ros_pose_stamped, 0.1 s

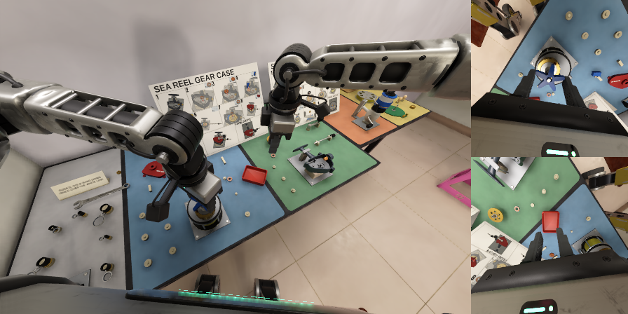R 441 -79 982, 0 0 -100, -100 2 0, 28. L 275 101 945, 0 0 -100, 52 85 1, 54. Base. Head 4 50. Camera 117 5 1307, 64 5 -77, 7 -100 0
right_pose: {position: {x: 0.4409, y: -0.0788, z: 0.9820}, orientation: {x: -0.700, y: 0.714, z: -0.001, w: 0.001}}
right_gripper: {position: 0.0276}
left_pose: {position: {x: 0.2754, y: 0.1007, z: 0.9446}, orientation: {x: 0.271, y: 0.963, z: 0.002, w: 0.002}}
left_gripper: {position: 0.0540}
base: {forward: 0.0000, left: 0.0000, turn_left: 0.000}
head: {pan: 0.071, tilt: 0.874}

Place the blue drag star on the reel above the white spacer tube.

left_pose: {position: {x: 0.2754, y: 0.1007, z: 0.9396}, orientation: {x: 0.271, y: 0.963, z: 0.002, w: 0.002}}
left_gripper: {position: 0.0441}
